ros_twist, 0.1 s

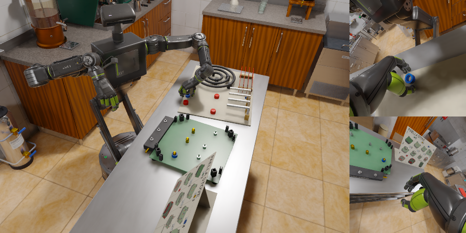R 440 -288 1166, 0 0 -100, 100 0 0, 28, tips 16 25 124, 24 69 125, 7 69 125, -10 41 66, -22 39 60. L 346 282 925, 0 0 -100, 63 78 0, 44, tips 15 -17 125, 24 -76 126, 7 -76 125, -10 -40 66, -22 -39 59. Base. Camera 1365 -688 1948, -58 49 -65, 63 78 3

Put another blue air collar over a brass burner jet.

right_twist: {linear: {x: 0.000, y: 0.000, z: 0.000}, angular: {x: 0.00, y: 0.00, z: 0.00}}
right_gripper: {position: 0.028}
right_thumb: {thumb_x: 0.000, thumb_y: 0.000, thumb_z: 0.000}
right_index: {index_x: 0.000, index_y: 0.000, index_z: 0.000}
right_middle: {middle_x: 0.000, middle_y: 0.000, middle_z: 0.000}
right_ring: {ring_x: 0.000, ring_y: 0.000, ring_z: 0.000}
right_little: {little_x: 0.000, little_y: 0.000, little_z: 0.000}
left_twist: {linear: {x: 0.000, y: 0.000, z: 0.000}, angular: {x: -0.04, y: 0.00, z: 0.01}}
left_gripper: {position: 0.045}
left_thumb: {thumb_x: 0.000, thumb_y: 0.000, thumb_z: 0.000}
left_index: {index_x: 0.000, index_y: 0.000, index_z: 0.000}
left_middle: {middle_x: 0.000, middle_y: 0.000, middle_z: 0.000}
left_ring: {ring_x: 0.000, ring_y: 0.000, ring_z: 0.000}
left_little: {little_x: 0.000, little_y: 0.000, little_z: 0.000}
cmd_vel: {linear: {x: 0.000, y: 0.000}, angular: {z: 0.00}}
